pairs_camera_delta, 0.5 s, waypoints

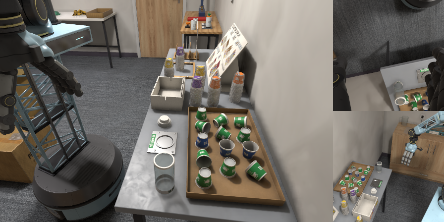R -314 -18 508, 2 82 58, 41 -53 74, 152, tips 0 -92 176, 30 90 178, 0 90 178, -30 90 178. Base. Camera 1387, -2 -82 -58

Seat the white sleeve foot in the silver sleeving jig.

base forward=+30 left=+0 turn_left=+0.0
